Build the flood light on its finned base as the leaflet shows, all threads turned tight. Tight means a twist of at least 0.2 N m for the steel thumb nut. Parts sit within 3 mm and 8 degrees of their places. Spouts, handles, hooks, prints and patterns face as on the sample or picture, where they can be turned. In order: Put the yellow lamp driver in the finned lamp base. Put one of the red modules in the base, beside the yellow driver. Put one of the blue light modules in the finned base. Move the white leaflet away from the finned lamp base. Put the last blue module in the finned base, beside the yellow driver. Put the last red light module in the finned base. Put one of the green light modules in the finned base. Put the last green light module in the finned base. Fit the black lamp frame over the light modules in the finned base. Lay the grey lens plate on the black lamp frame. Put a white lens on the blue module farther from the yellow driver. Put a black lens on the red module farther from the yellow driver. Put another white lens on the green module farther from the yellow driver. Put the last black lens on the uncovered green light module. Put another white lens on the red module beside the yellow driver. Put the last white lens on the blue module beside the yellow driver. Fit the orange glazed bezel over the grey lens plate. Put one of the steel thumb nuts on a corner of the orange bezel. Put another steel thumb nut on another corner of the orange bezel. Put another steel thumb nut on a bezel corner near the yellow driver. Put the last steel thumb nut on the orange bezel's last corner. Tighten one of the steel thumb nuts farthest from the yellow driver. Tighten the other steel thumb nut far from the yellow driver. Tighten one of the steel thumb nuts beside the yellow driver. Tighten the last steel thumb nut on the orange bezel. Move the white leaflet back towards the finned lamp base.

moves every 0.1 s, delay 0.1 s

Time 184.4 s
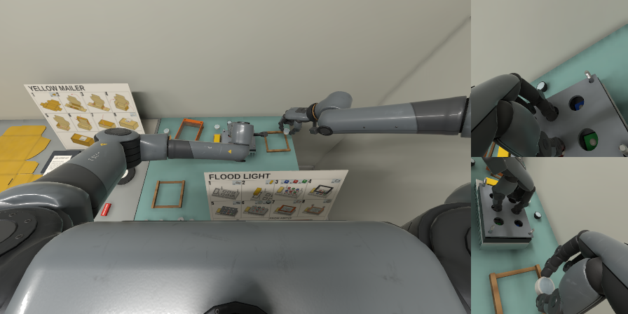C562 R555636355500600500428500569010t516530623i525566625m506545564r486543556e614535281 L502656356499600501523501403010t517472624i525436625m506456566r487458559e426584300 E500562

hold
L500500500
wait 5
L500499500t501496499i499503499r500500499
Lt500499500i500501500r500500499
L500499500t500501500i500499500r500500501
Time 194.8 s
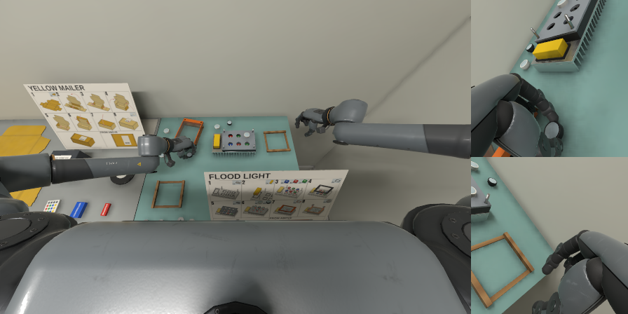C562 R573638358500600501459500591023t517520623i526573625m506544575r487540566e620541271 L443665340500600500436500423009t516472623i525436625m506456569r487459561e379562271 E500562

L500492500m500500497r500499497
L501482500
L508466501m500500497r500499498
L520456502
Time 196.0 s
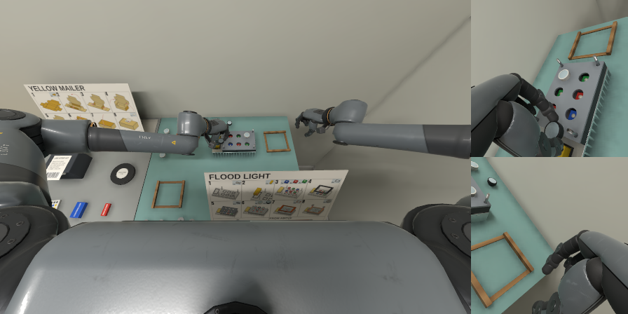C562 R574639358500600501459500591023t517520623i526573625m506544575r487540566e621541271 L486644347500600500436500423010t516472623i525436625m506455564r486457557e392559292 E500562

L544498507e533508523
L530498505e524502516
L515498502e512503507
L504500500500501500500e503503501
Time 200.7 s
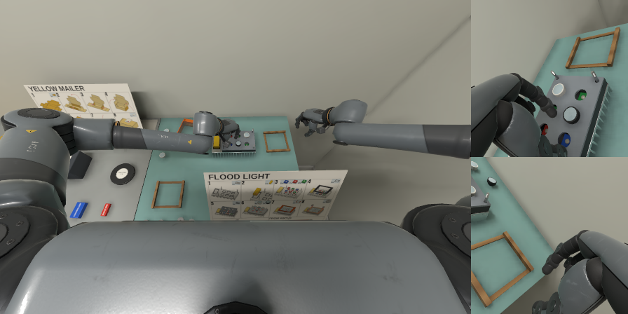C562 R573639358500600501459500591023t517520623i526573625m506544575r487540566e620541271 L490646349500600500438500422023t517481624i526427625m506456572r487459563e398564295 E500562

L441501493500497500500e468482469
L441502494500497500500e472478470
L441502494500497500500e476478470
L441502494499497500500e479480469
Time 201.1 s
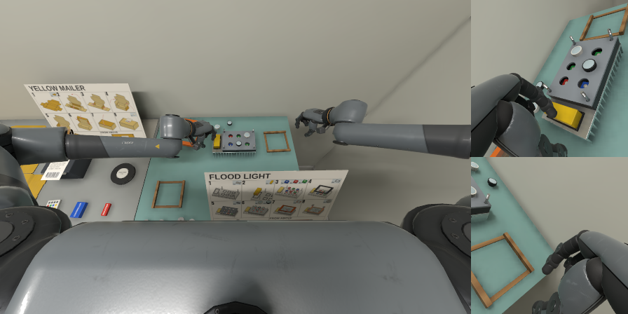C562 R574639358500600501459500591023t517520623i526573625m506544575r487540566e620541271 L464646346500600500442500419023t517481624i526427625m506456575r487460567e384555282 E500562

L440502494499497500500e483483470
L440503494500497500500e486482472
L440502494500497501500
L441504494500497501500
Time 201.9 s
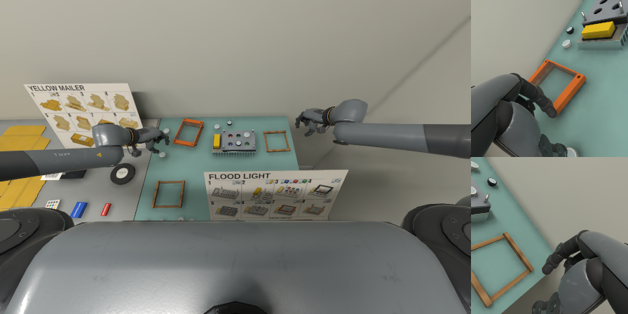C562 R574638358500600501459500591023t517520623i526573625m506544575r487540566e620541271 L414650341500600500449500414022t517481624i526427625m506456575r487460567e373542261 E500562

L494506499
hold
hold
hold
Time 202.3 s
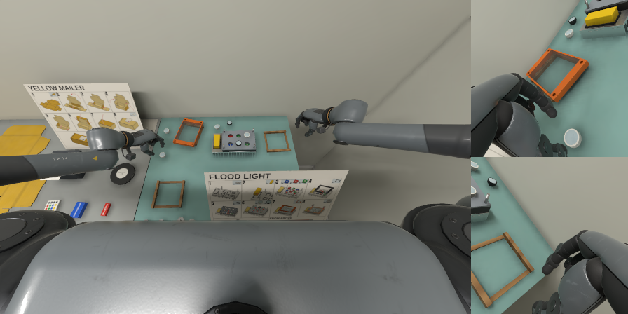C562 R574638358500600501459500591023t517520623i526573625m506544575r487540566e620541271 L409653341500600500450500414022t517481624i526427625m506456575r487460567e373543260 E500562

L501510500
L502519500
L502523500
L502521501500499500500
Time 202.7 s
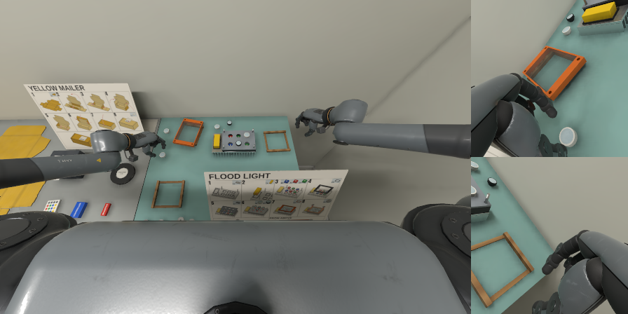C562 R574638358500600501459500591023t517520623i526573625m506544575r487540566e620541271 L409657341500600500450500414022t517481624i526427625m506456575r487460567e373547260 E500562

L501517500
L500512500
L500506500
hold
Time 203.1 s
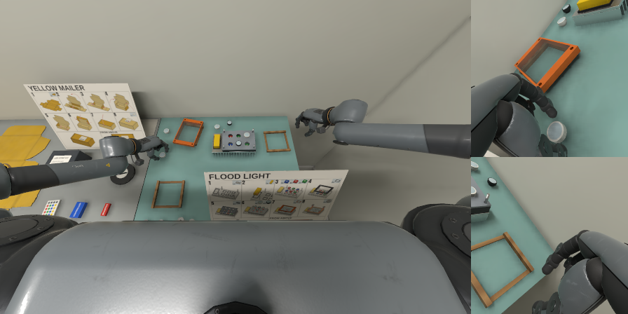C562 R574638358500600501459500591023t517520623i526573625m506544575r487540566e620541271 L410665341500600500451500413022t517481624i526427625m506456575r487460567e374555260 E500562

hold
L500500500
Lt500497500i500503500
L500501499500501500500t500495500i500505500
L499501499t500495500i500505500
Lt500495500i500506500
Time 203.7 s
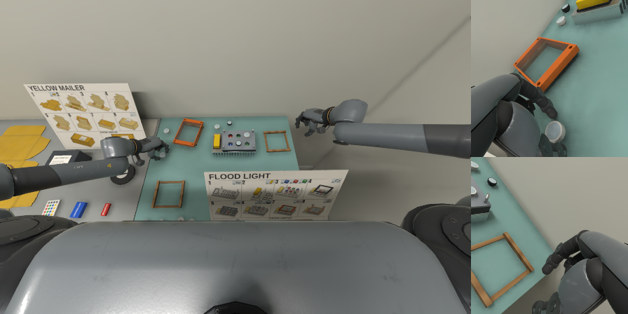C562 R574638358500600501459500591023t517520623i526573625m506544575r487540566e620541271 L410665340500600500450500413019t517478624i526430625m506456575r487460567e374556260 E500562

L500500500t500495500i500506500
Lt500495500i500506500
Lt500499499i500502499
Lt501494498i500506498m500500499r500500499
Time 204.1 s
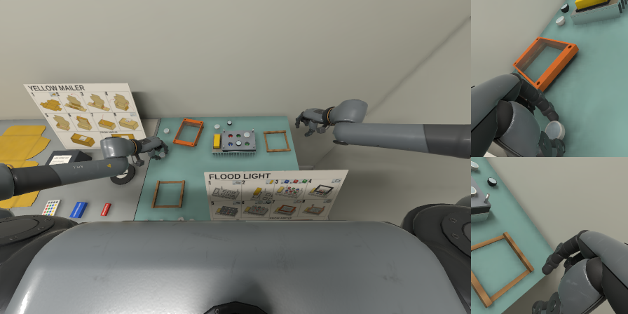C562 R574638358500600501459500591023t517520623i526573625m506544575r487540566e620541271 L410665340500600500450500414012t517474624i525435626m506456575r487460567e374556260 E500562

Lt501490497i499510496m500500497r500500497
Lt501488497i499511496
Li499511497m500500497r500500497
Lm500500497r500500497
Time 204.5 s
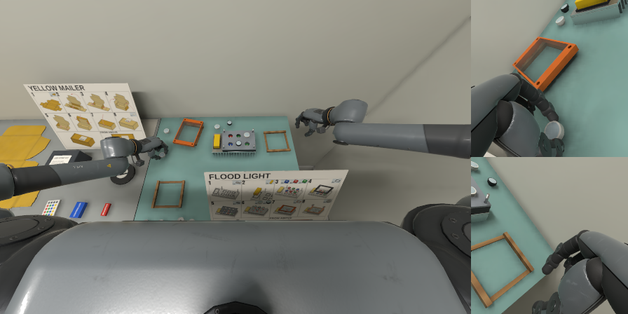C562 R574638358500600501459500591023t517520623i526573625m506544575r487540566e620541271 L410665340500600500450500413011t516473623i525436624m506456572r487460564e374556260 E500562

Lt502492499i499507499m500500497r500500497
Lt503496500i500504499m500500497r500500497
Lm500500497r500500497
Lm500500497r500499498
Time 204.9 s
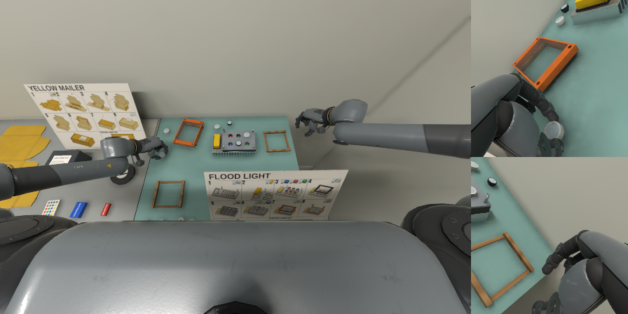C562 R574638358500600501459500591023t517520623i526573625m506544575r487540566e620541271 L410665340500600500450500413011t516473623i525436625m506456569r487460561e374556260 E500562

Lt501495499
hold
hold
hold
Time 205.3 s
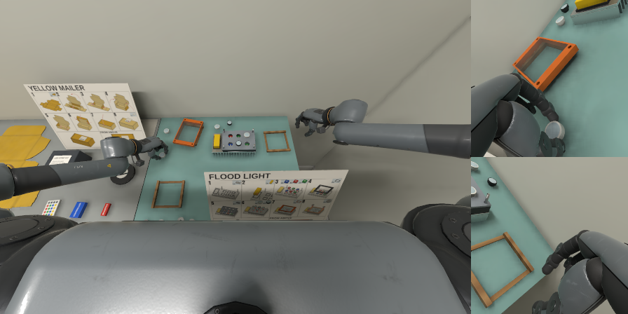C562 R574638358500600501459500591023t517520623i526573625m506544575r487540566e620541271 L410665340500600500450500413012t517474624i525436625m506456566r487459559e374556260 E500562

hold
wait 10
L500492500
L503483500
L520476502
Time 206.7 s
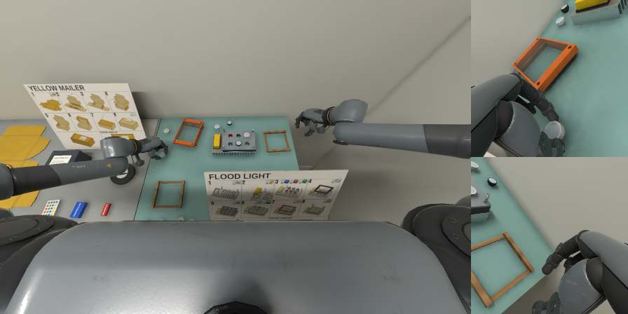C562 R574638358500600501459500591023t517520623i526573625m506544575r487540566e621541271 L410664340500600500450500414012t517474624i525436625m506456566r487459559e374554260 E500562

L539475503
L551479504
L556485505t501494498i500506498
L558488506t501495499i500505499r500499500e508511520
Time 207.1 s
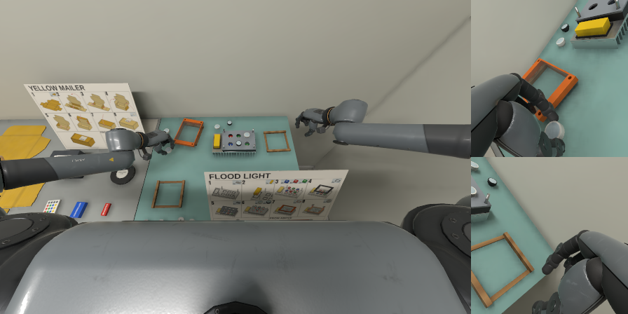C562 R574638358500600501459500591023t517520623i526573625m506544575r487540566e620541271 L424654342500600500450500413012t517474624i525436625m506456566r487459559e374551262 E500562

L557489506t501494498i500506498
L557489506t501494499
L557489505t501495499i500505499
L558489505
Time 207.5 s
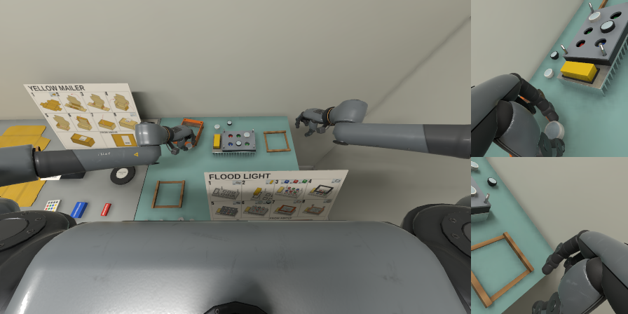C562 R574638358500600501459500591023t517520623i526573625m506544575r487540566e621541271 L449649344500600500450500413011t517474623i525436625m506456566r487458559e378557271 E500562

L557489505e523515531
L557489505
L557489506t501494499
L558489506t501495499
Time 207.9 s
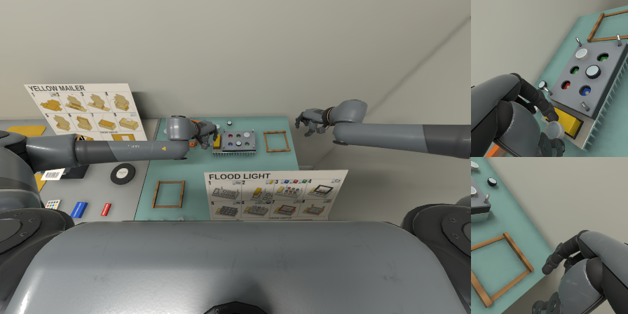C562 R574639358500600501459500591023t517520623i526573625m506544575r487540566e620541271 L474645347500600500450500413012t517474623i525436625m506456566r487458559e388564284 E500562

L557489505
L557492505e542511529
L555495505
L542502504i500506498
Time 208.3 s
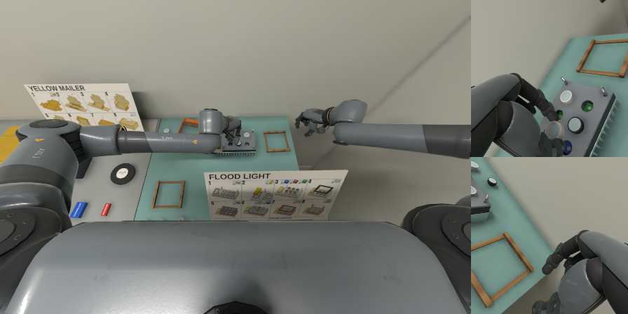C562 R574639358500600501459500591023t517520623i526573625m506544575r487540566e620541271 L500641349500600500450500413011t517474623i525435625m506456566r487458559e404571297 E500562

L527508503500500500500t501493499i500507498
L511507501t501492499i500508498m500499499r500500499
L502502500t501495499i500505499
hold
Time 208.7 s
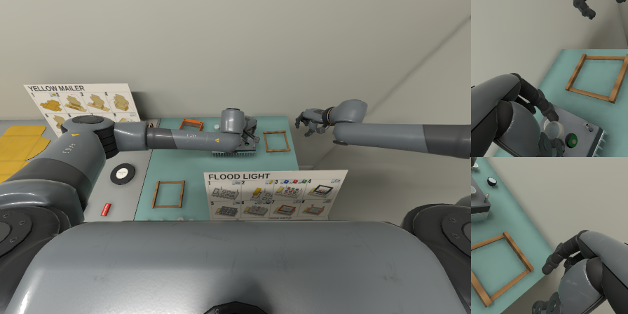C562 R573639358500600501459500591023t517520623i526573625m506544575r487540566e620541271 L513642351500600499450499413011t517473623i525436625m506456566r487458559e415575302 E500562

Lm500501501r500500501
L500501500
L500507500
L500513500
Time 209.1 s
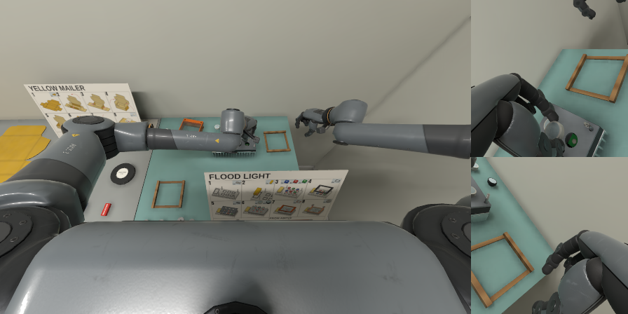C562 R574639358500600501459500591023t517520623i526573625m506544575r487540566e620541271 L513643351500600499450499413011t517474623i525436625m506456566r487458559e416575302 E500562

L500516501
L500516501
L500514500500500499500
L500509499
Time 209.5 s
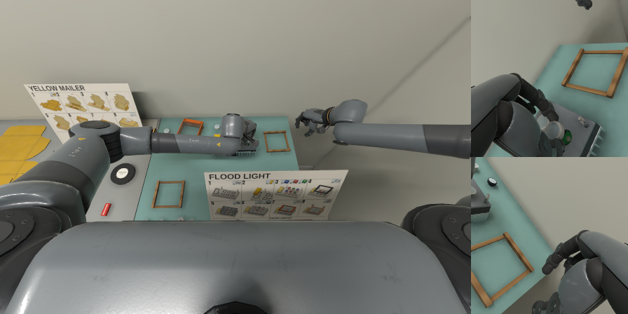C562 R574638358500600501459500591023t517520623i526573625m506544575r487540566e620541271 L513649351500600499450499413011t517474623i525436625m506456566r487458559e417578301 E500562

L499504499
hold
L500500500
hold
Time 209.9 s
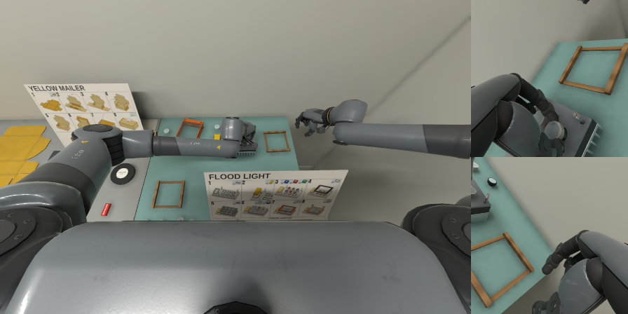C562 R574639358500600501459500591023t517520623i526573625m506544575r487540566e620541271 L513652351501600499450500413011t517474623i525436625m506456566r487458559e417580300 E500562

hold
L501501500
L501502500e502498502
L500503500500500501500
L500504501
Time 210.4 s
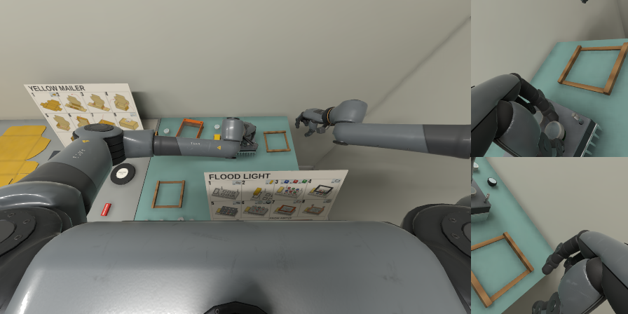C562 R574639358500600501459500591023t517520623i526573625m506544575r487540566e620541271 L513652351501600499450500413011t517474623i525436625m506456566r487458559e418580300 E500562

L500505500
L500504500
L500502500
Lt501494499
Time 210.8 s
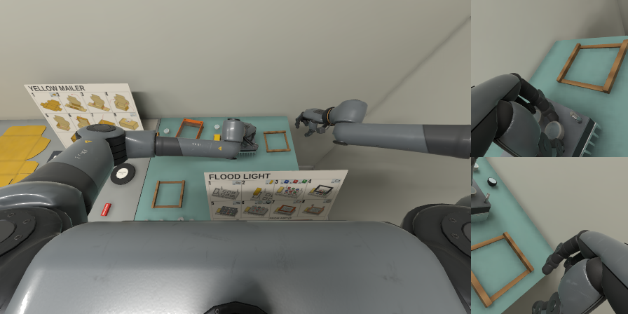C562 R574639358500600501459500591023t517520623i526573625m506544575r487540566e620541271 L513654351500600500450500413011t517474623i525436625m506456566r487458559e418580300 E500562

Lt501493499i499507498
L499502500500500500500t501492498m500499499r500500499
Lt501491498i499509497m500499498r500500498
Lt501492499i499507498
L499501499t501498500i500502500m500501500r500500501
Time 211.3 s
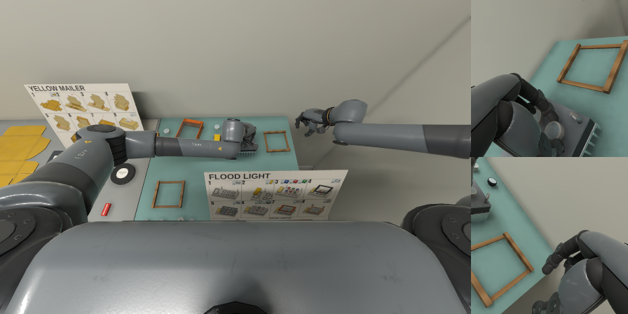C562 R574639358500600501459500591023t517520623i526573625m506544575r487540566e620541271 L513654351500600500450500414011t516473623i525436625m506455565r487458558e418580300 E500562

L499500500t500501500i500499500m500501502
L499500500t500502500i500498500
Lt500502500i500498500m500500501
Lt500502500i500497500
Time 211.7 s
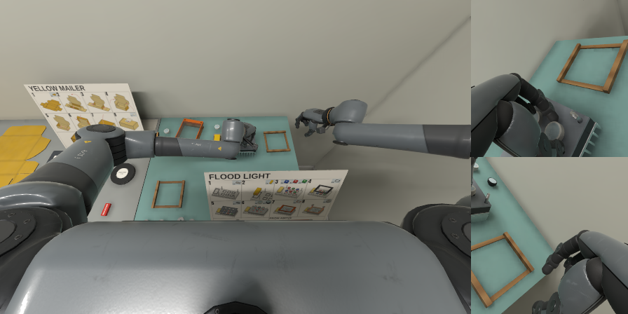C562 R574639358500600501459500591023t517520623i526573625m506544575r487540566e620541271 L513654351500600500450500413013t516475624i525435625m506456566r487458559e418580300 E500562

Lt500503500i500497500
L500500500t500501500i500497500
L500499500i500497500
L500492500t501503500i501492500m500500503r500501503
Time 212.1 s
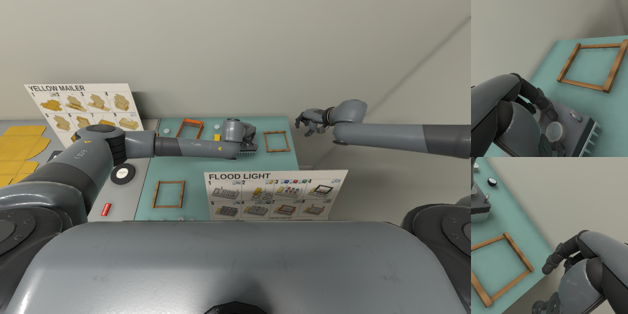C562 R574639358500600501459500591023t517520623i526573625m506544575r487540566e620541271 L513654351500600500450500413017t516478624i525432625m506456566r487458559e418580300 E500562

L499484503501500501500i501494500m500500506r500501505
L491484518504500504500i500497500m500500506r500501505
L483489535507500507500m500500505r500501504
L477499546509500509500m500500503r500501503e506489508
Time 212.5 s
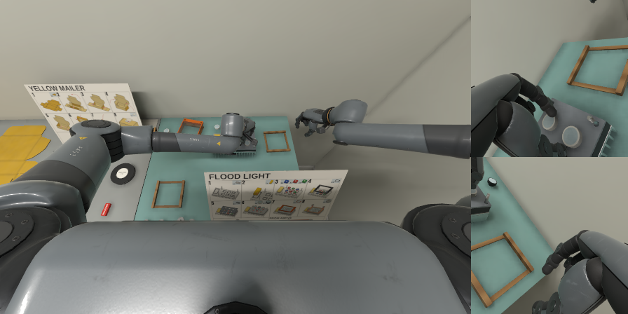C562 R574638358500600501459500591023t517520623i526573625m506544575r487540566e620541271 L510648357496600504450501413023t517480624i526426625m506456572r487459564e417577302 E500562

L476507549510500509500e510493508
L476511550510500509500m500500501
L476511547510500509500
L481508537508500507500
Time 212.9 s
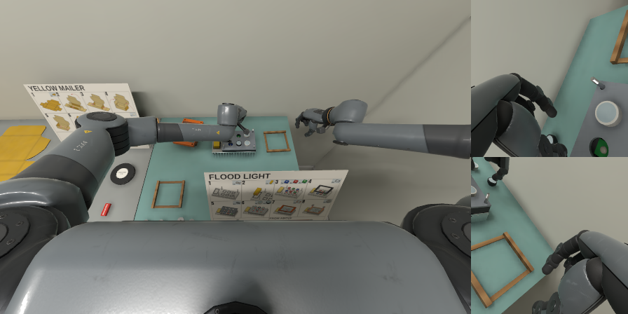C562 R574638358500600501459500591023t517520623i526573625m506544575r487540566e620541271 L499651378482597518449506414022t517480624i526427625m506456574r487460566e421574304 E500562

L487506526506500505500
L494503513
hold
hold
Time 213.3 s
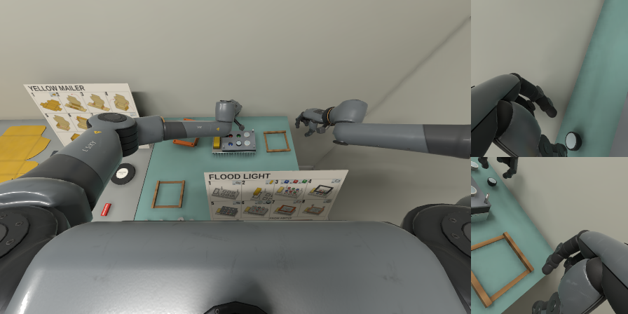C562 R574638358500600501459500591023t517520623i526573625m506544575r487540566e620541271 L494654388476594524449509415022t517480624i526427625m506456575r487460566e426576305 E500562

hold
hold
hold
L497503502
L494506504
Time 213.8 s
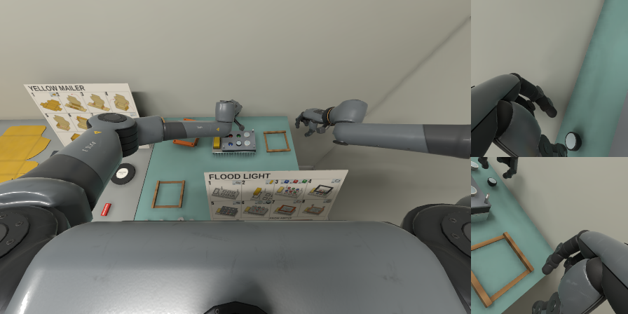C562 R574638358500600501459500591023t517520623i526573625m506544575r487540566e620541271 L494654388476594524449509415022t517480624i526427625m506456575r487460566e426576305 E500562

L494511505500500501500
L495515504
L495518503e507506498
L497519502
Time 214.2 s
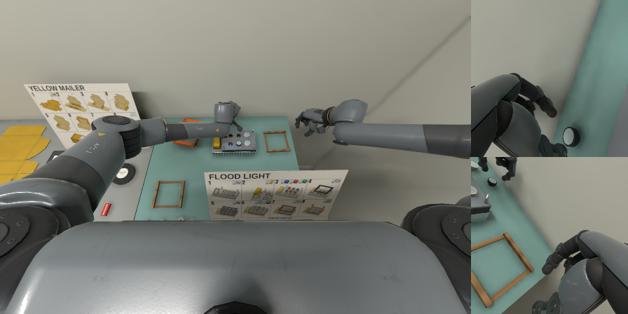C562 R574638358500600501459500591023t517520623i526573625m506544575r487540566e620541271 L492658390475594524449509415022t517480624i526427625m506456575r487460566e427578304 E500562

L499515501
L500511499
L500505500
hold
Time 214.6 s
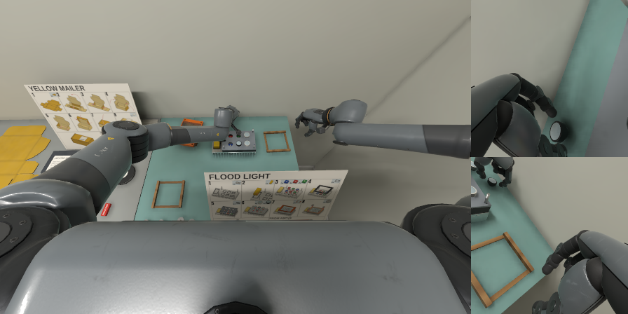C562 R574639358500600501459500591023t517520623i526573625m506544575r487540566e620541271 L491665390475594524449509415022t517480624i526427625m506456575r487460566e431581303 E500562

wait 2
L500500499t500495500i500505500
L500501499500500499500
Lt500495500
Lt500496500i500505500
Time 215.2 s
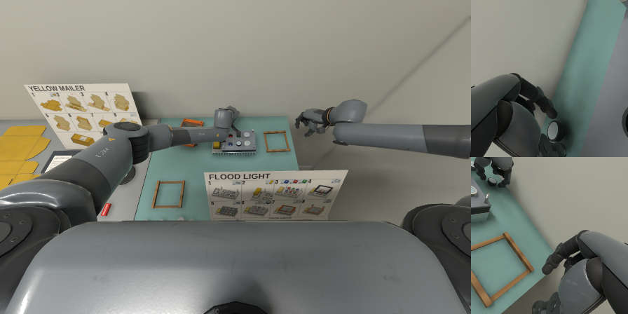C562 R574639358500600501459500591023t517520623i526573625m506544575r487540566e620541271 L491666390476594524449509415018t517477624i526430625m506456575r487460566e431582303 E500562

Lt500496500i500505500
Lt500496500i500505500
Lt500499500
Lt500497499i500504499
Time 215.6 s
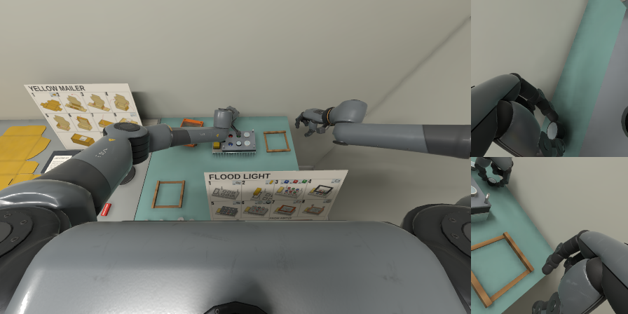C562 R574639358500600501459500591023t517520623i526573625m506544575r487540566e620541271 L491666390476594524449509415012t517474624i525434625m506456575r487460566e431582303 E500562

L500500500t500493498i499507498m500500497r500500498
Lt501489497i499510497r500500497
Lm500500497
Lt502489498i499511497m500500497r500500497
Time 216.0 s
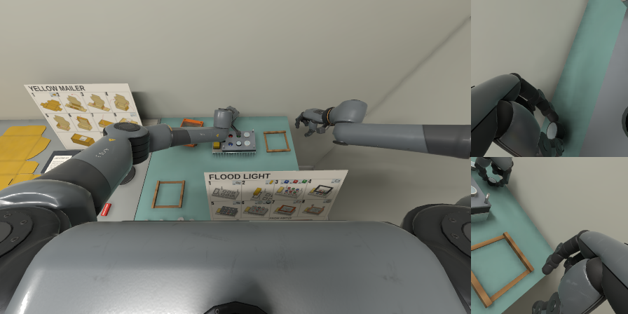C562 R574639358500600501459500591023t517520623i526573625m506544575r487540566e620541271 L491666390476594524449509415010t516473623i525436625m506456572r487460565e431582303 E500562

Lm500500497r500500497
Lm500500497
L500498500t502489497i499511496m500500497r500500497
L500491500m500500497
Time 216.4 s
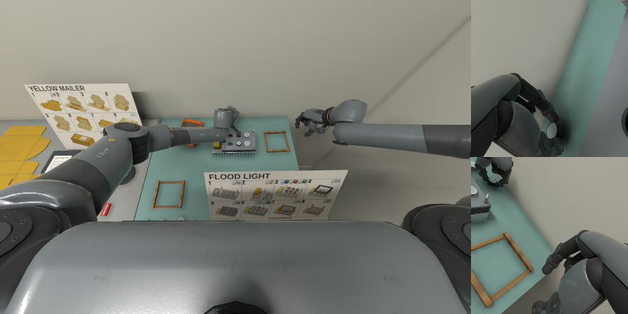C562 R574639358500600501459500591023t517520623i526573625m506544575r487540566e620541271 L491666390476594524449509415010t516472623i525436625m506456569r487460561e431582303 E500562

L500483498499503500500t503489497m500500497r500499497
L502478492497515499500
L504477486494528498500m500499498r500499498e473465510
L506480481493536497500e478453513
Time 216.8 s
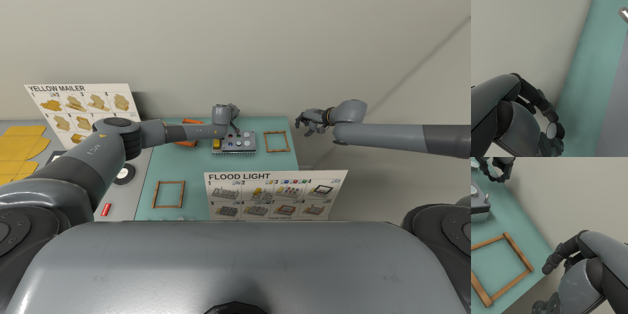C562 R573639358500600501459500591023t517520623i526573625m506544575r487540566e620541271 L492660389479595525441508420010t516472623i525436624m506456566r487459558e425577304 E500562

L508483477494538497500e490445515
L509485475496538497500m500500499r500499499
L509485475498538497500
L508485476500538497500
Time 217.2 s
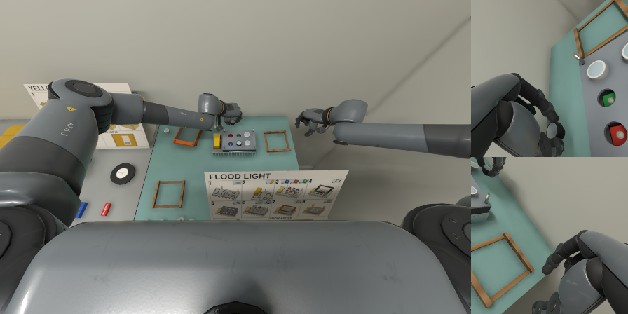C562 R574638358500600501459500591023t517520623i526573625m506544575r487540566e621541271 L497652379497597525407507463010t516472623i525436624m506455564r487458557e421555310 E500562

L507486476502538497500e526469508
L508486475503538497500e512487503
L508488475504537497500e503501501
L505491480504530498500e500506500
